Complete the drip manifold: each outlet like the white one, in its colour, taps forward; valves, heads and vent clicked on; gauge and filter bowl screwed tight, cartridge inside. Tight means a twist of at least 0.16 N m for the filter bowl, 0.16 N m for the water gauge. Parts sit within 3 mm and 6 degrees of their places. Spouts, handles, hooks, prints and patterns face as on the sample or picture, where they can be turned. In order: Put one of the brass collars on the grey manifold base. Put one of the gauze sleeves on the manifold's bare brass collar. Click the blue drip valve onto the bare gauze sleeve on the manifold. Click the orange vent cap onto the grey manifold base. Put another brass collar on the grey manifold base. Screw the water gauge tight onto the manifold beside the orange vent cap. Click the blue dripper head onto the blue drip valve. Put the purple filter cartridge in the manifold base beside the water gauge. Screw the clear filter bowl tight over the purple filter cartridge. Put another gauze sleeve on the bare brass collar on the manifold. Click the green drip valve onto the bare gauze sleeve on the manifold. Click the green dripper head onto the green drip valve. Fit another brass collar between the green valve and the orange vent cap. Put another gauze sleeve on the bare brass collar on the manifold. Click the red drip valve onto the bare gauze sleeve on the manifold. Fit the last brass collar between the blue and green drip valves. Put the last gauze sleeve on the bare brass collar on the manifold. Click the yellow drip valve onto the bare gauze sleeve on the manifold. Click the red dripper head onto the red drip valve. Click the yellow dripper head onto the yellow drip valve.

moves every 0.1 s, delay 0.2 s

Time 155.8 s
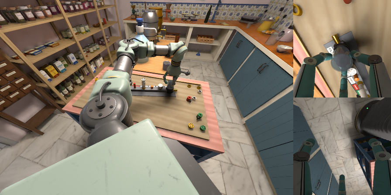C549 R626576193500600500452500588142t500418647i571541647m429541647e600539132 L544617393500600500501500400051t500533647i525476646m468489646e477551373 E561548

L514467492500486500500t500499499i499510500m507497500
L527467486500472500500t500499500i498508500m506498500
L539478481500459500500t500493499i494506498m508503498
L547492478500449500500t500492498i493504497m508504497
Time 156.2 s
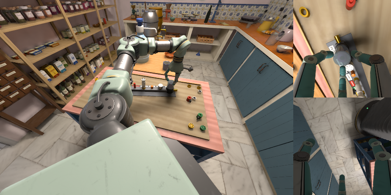C549 R626576193500600500452500588142t500418647i571541647m429541647e600539132 L549608391500600500515500401047t500534646i526484646m473485646e481547373 E561548

L550502476500444500500t500498500i498501500m502501500
L550508475500443500500t500498501i499501501m501501501
L549511476501442500500t500499502i500500502m500500502
L549516476501443500500t500497501
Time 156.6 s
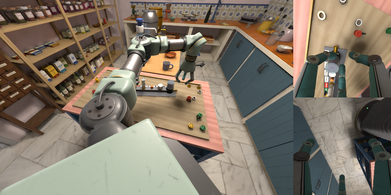C549 R626576194500600500452500588142t500418647i571541647m429541647e600539132 L566607383499600500572500431038t500529646i523487646m477487645e496548371 E561548

L548522476501444500500t500498500i498501500m502501500
L541527479500452500500t500492497i490506496m510506496
L530531485500465499500t500496499i496502499m504502499
L515530490500479499500t500500501i502499501m498499501
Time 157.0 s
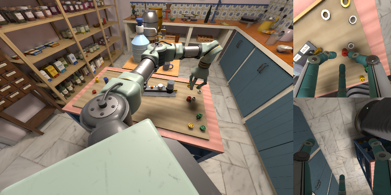C549 R626576193500600500452500588142t500418647i571541647m429541647e600539132 L583614375499600500600501490031t500525646i520489646m480489646e513555365 E561548

L503528492
L497520493t500502501
hold
hold
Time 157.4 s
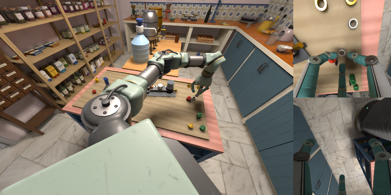C549 R626576193500600500452500588142t500418647i571541647m429541647e600539132 L587625372499600500600501509032t500525647i521488647m479488646e517562363 E561548

hold
L499506500
L498514500
L498520500
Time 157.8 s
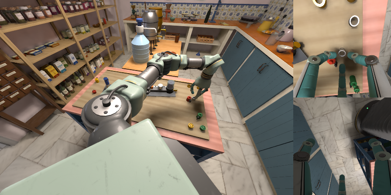C549 R626576193500600500452500588142t500418647i571541647m429541647e600539132 L587626372500600500600500509033t500525647i522488647m478488647e516562363 E561548

L498521500t500496500i496502500m504502500
L499517500t500495500
L499513500t500495500i495503500m505502500
L499506500t500495500i495503500m505502500
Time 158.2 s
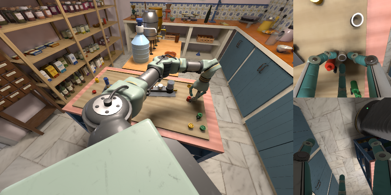C549 R626576193500600500452500588142t500418647i571541647m429541647e600539132 L586633372499600500600501509028t500522647i519489647m481489647e517567362 E561548

Lt500495500i495503500m505502500
Lt500495500i495503500m505503500
Lt500498499i497502499m502502499
Lt500495497i493504496m506504496
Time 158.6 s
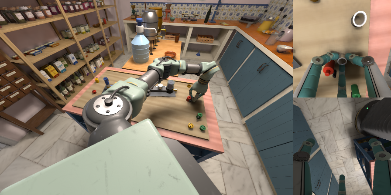C549 R626576193500600500452500588142t500418647i571541647m429541647e600539132 L587635372500600500600500509020t500517647i516491648m484490647e517568362 E561548

L499498500t500492495i489506493m510507493
L499490499t500491496m511507494
L499477499i490506494
L498461499m510506495
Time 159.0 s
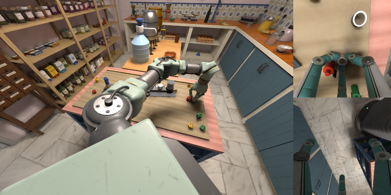C549 R626576193500600500452500588142t500418647i571541647m429541647e600539132 L586635372499600500600501509018t500517646i514491646m485491646e517567362 E561548

L498449500
L497440500i491506495
L494437501
L480444504
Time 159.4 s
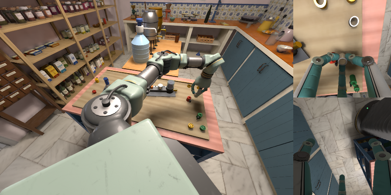C549 R626576193500600500452500588142t500418647i571541647m429541647e600539132 L586619372500600500600500509018t500517646i514491646m485491646e516558364 E561548

L464455507
L448470511
L440481512
L436491514
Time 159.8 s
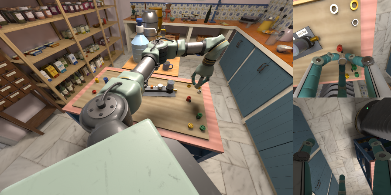C549 R626576193500600500452500588142t500418647i571541647m429541647e600539132 L576602374500600500600500509018t500517646i514491646m485491646e505548368 E561548

L435496513
L435498513
L436498513
L436498513
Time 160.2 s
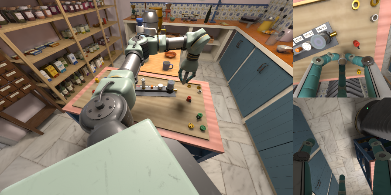C549 R626576193500600500452500588142t500418647i571541647m429541647e600539132 L554600379500600500600500509018t500517646i514491646m485491646e484548373 E561548

L436498513
L436498513
L436498513
L436498513
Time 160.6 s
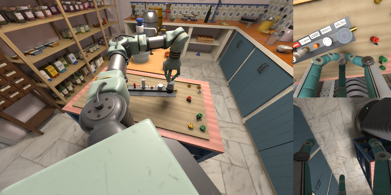C549 R626576193500600500452500588142t500418647i571541647m429541647e600539132 L532600384500600500600500509018t500517646i514491646m485491646e462549372 E561548

L436498513t500491496i491507496
L436498513
L436498512
L436498512
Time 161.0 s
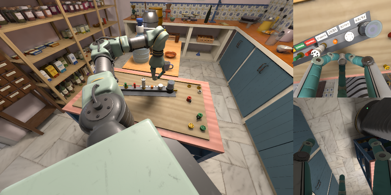C549 R626576194500600500452500588142t500418647i571541647m429541647e600539132 L509599389500600500600500509018t500517646i515492646m485491646e443551367 E561548

L436498513
L436498513
L436499513
L437501512
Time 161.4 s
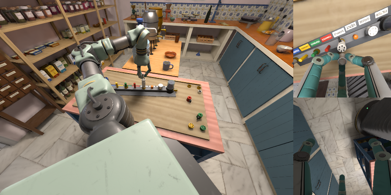C549 R626576194500600500452500588142t500418647i571541647m429541647e601539132 L487599394500600500600500509018t500517646i515492647m485491646e427553359 E561548

L439505512
L449511510e478505480
L461517507
L476521500
